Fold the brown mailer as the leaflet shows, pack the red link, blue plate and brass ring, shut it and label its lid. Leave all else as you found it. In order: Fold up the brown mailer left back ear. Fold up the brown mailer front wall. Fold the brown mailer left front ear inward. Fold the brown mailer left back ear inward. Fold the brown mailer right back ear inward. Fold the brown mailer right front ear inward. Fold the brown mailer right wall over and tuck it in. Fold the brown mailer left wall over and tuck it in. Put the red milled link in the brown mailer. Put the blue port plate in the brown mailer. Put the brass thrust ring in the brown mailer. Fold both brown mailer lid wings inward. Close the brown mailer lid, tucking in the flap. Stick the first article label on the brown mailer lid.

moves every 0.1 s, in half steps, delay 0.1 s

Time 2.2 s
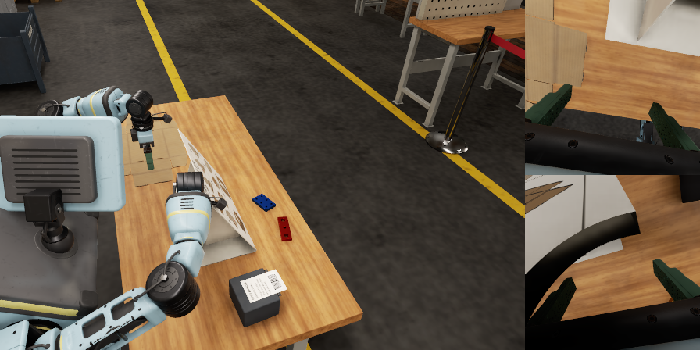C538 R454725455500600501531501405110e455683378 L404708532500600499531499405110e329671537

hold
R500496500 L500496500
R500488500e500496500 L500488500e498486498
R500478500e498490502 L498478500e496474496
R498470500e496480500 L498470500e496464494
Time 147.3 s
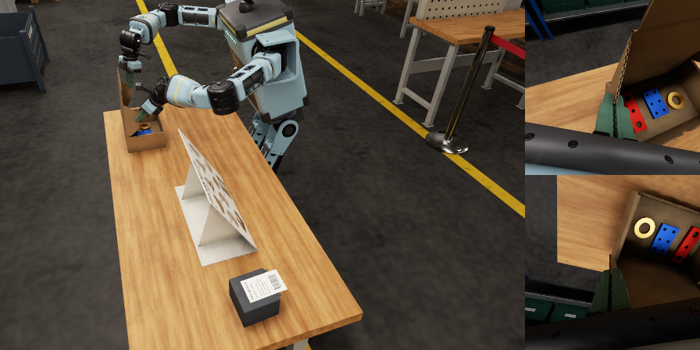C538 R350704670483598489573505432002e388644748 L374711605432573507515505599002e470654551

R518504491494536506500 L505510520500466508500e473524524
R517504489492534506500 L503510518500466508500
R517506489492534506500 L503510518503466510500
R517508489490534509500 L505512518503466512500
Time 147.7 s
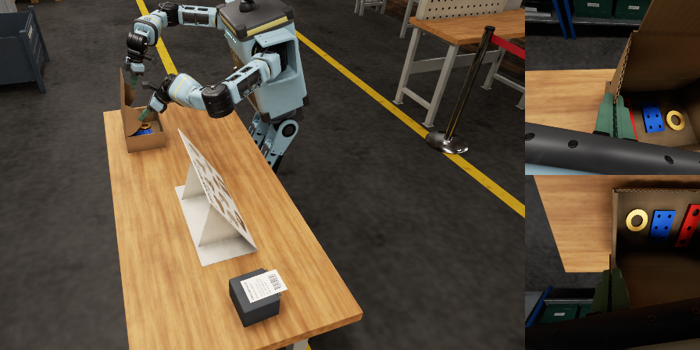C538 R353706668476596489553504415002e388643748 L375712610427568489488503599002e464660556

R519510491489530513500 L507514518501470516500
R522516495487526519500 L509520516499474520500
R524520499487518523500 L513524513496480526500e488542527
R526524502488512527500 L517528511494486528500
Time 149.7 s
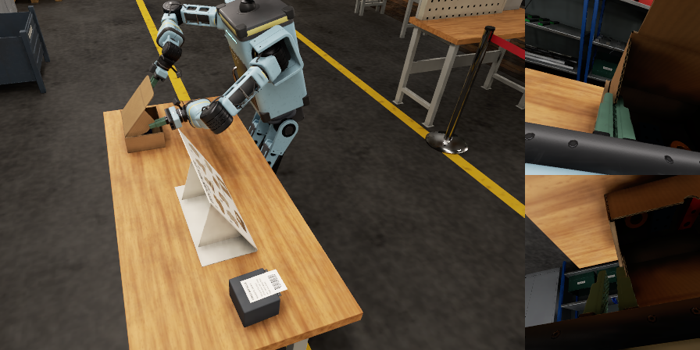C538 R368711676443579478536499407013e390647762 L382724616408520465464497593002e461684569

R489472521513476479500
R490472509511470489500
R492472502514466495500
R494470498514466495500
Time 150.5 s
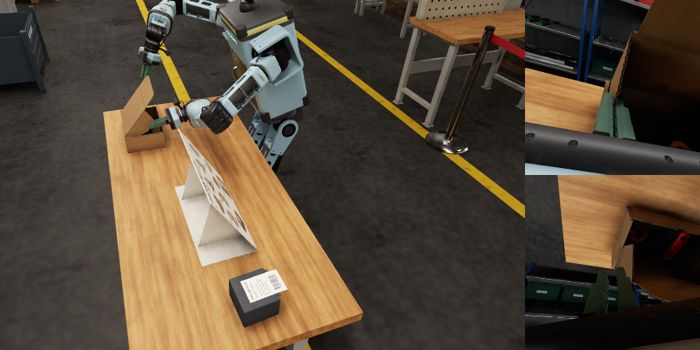C538 R365697680469592478574508433013e393635768 L382724616408520465464497593002e461684569

R495472488514466495500e497482482
R495472484512466495508e497482480 L500502498
R497476480512466495500e494486472
R496474472512466495515
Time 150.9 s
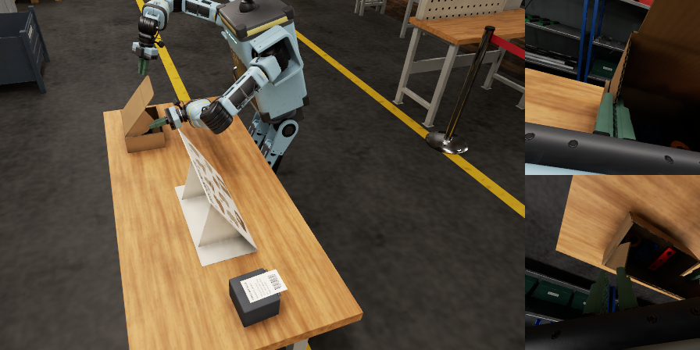C538 R364691677478595480589511456020e393631764 L382724616408520465464497593002e461684569

R496476464512466495500
R496480458514466495506
R497480456514466497500
R499482454512466497508
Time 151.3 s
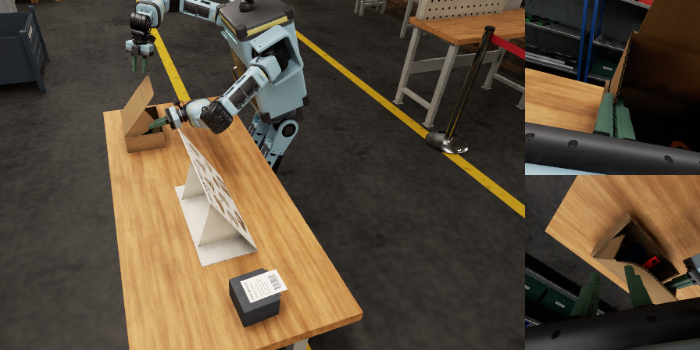C538 R363686669486598485598511481034e391628754 L382724616408520465464497593002e461684569

R499486454512466495500
R501494452512466495512
R505504448512466495500
R507516446512466495511
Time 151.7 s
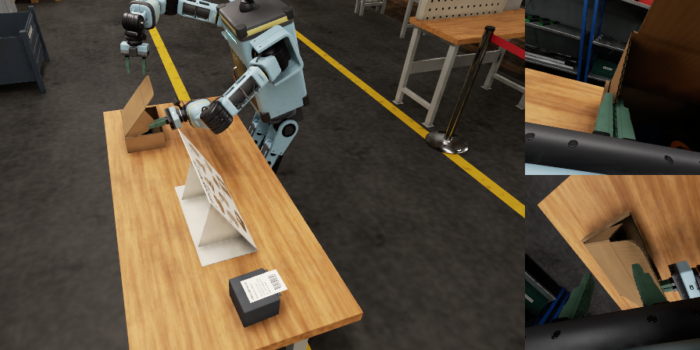C538 R364683659492599491599508508054e390628740 L382724616408520465464497593002e461684569

R509522443512466495500
R511522445512468497500
R508516465508480498500
R503506488502492500500
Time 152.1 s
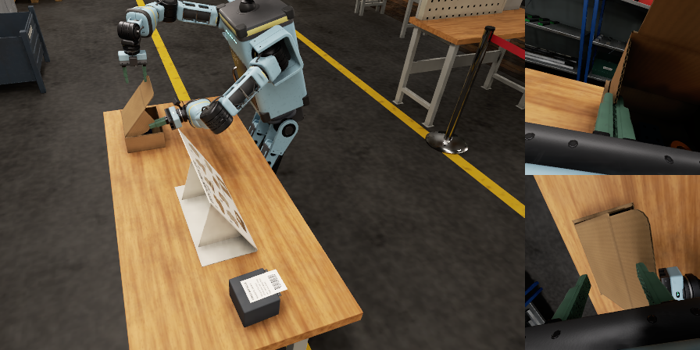C538 R366688647497600499594503533066e391631723 L382724616408520465464497593002e461684569

hold
R498500500
hold
R502504500
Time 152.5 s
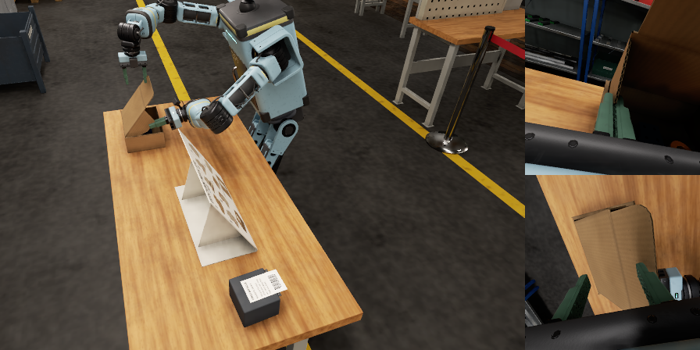C538 R366688647497600499594503534066e391631721 L382724616409520465464497593002e461684569

R514520505
R525540511
R527552508
R518560507
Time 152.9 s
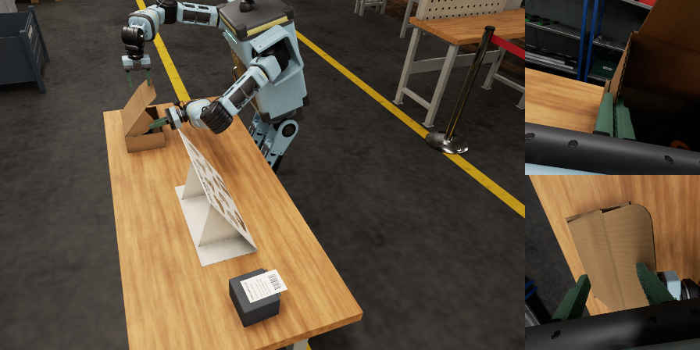C538 R369692648497600499594503534066e391633723 L382724616408520465464497593002e461684569

R502568502
R488568497500500500491e497528490
R480554493498500504500
R478540493497500512486
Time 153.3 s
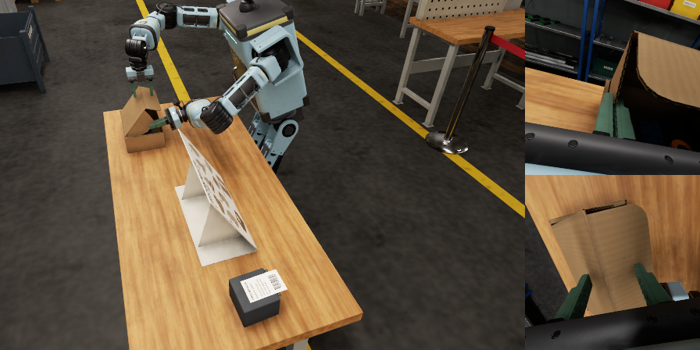C538 R370706648498600499594502534058e390639723 L382725616409520465463497593002e461684569

R480526493493502522500
R484520495490502531490
R484514497488500535490
R486512497490500533497 L500498500502500500511
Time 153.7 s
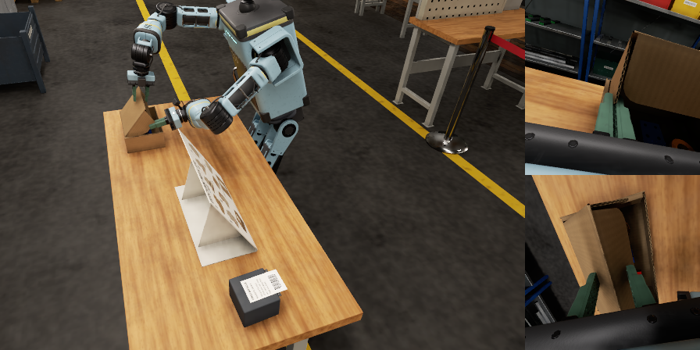C538 R367710647480598493592521533039e389639724 L382725616409521464463497593002e461685569

R488510499493500520500
R494506498
hold
R496504500500502500497
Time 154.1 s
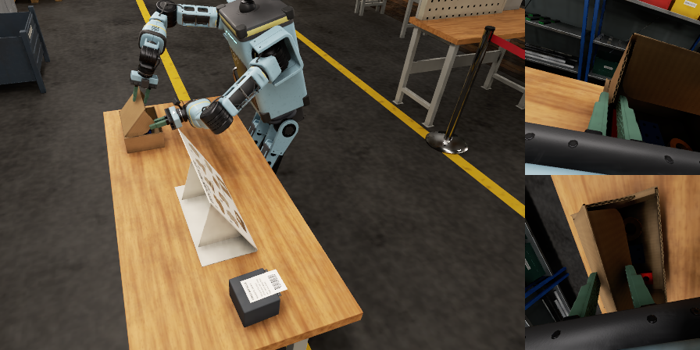C538 R366711646469594489589533533037e389638727 L382724616409521465463497593013e461685569

R496504500500502500509
hold
R496504500500500500500
hold
R500500500
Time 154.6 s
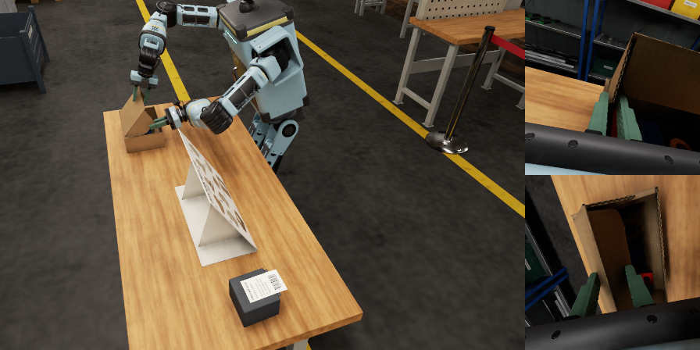C538 R366711646469594489589533532037e389638727 L382724616409521465463496593013e461685569

hold
hold
hold
hold
R496504500 L525494511
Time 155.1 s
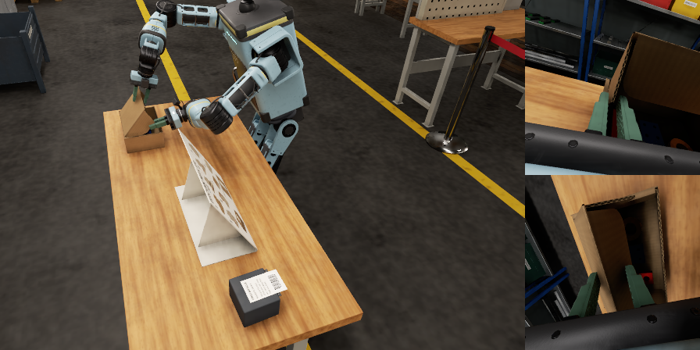C538 R366711646469594489589533532037e389637727 L382724616409521465463496593013e461685569

R496508500498500504500 L551488521
R504520504495500516500 L562488524500498500500e508510500
R512530507492502527500 L557484519500498498500e504504500
R516536507488502533500 L536462502505500486500e505480480
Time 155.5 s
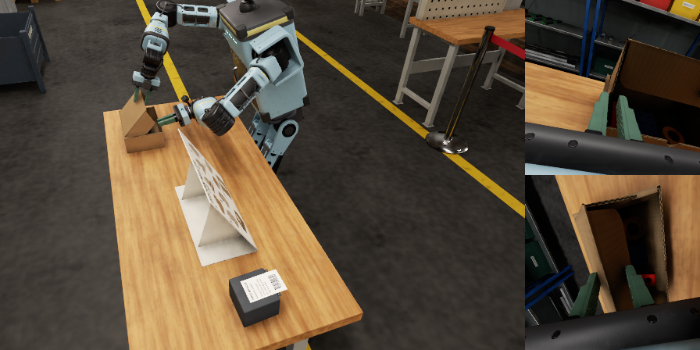C538 R367713647461591486586541531037e389637727 L393722620409521464463496593013e463686569

R516538507488500535500 L517440483510500471500e508454461
R514538507488500533500 L509430475512500467500e508440459
R512538505488500531504 L507432476510500467500e506440466
R514534505495500512500 L503460486507500480500
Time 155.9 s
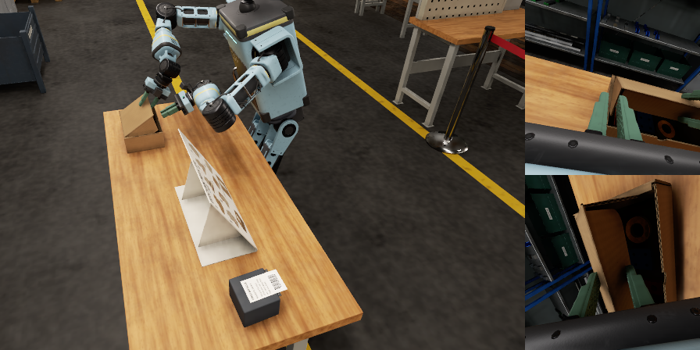C538 R370720648440577478572564526037e389641727 L397709617415541467462497593013e464678562

R514528505502500494509 L500486496
R512520505507500478500
R510512505512500469503
R510506505512500465500
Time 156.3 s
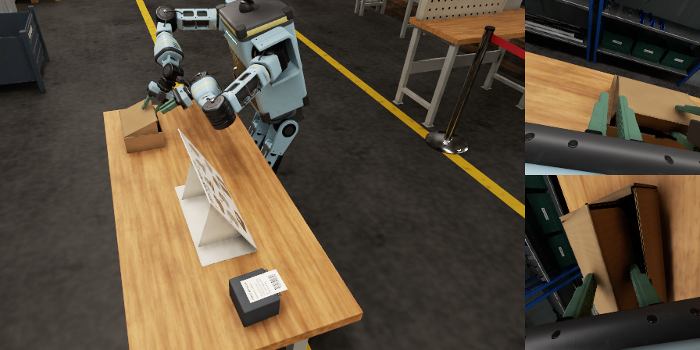C538 R373724649443579479574561527048e389644727 L397705616418547468462498592013e465673559

R510506503512502465500
R508506504512502465500
R508506504512500465521
R516518505510500469500
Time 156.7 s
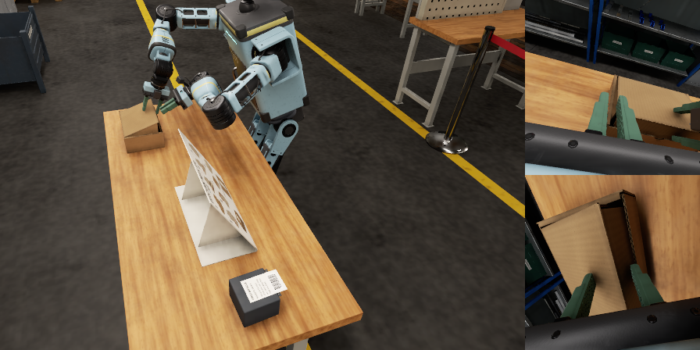C538 R375725650464592487587538531051e389643727 L397705616418547467462498592013e465673560

R520526507507500478509e502514492
R518530505505500486500
R512528503504500492500
R508528504502500494500
